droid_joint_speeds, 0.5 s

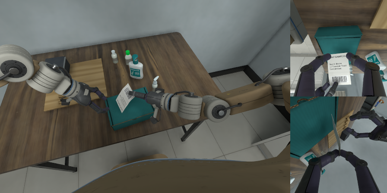R joints 52 41 -105 123 25 -38 18, 392 -45 176, 64 66 -40, -13 60 79, 0, tips 0 -5 145, 0 7 147. L joints 75 28 -85 96 -62 -4 -22, 399 77 141, 4 -47 -88, 100 9 0, 36, tips 0 27 146, 0 -26 146. Torso joints 537. Base. Head -14 57. Camera 86 -20 632, 52 -13 -84, -25 -97 0

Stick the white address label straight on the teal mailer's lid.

[0.00, 0.01, 0.00, 0.01, 0.01, 0.01, -0.01, 1.00, 0.000, 0.000, 0.000, 0.000, 0.000, 0.000, 0.00, -0.01, 0.00, 0.01, 0.00, -0.01, 0.01, 0.71, 0.000, 0.000, 0.000, 0.000, 0.000, 0.000, 0.000, 0.000, 0.001, 0.002, 0.00, 0.00]
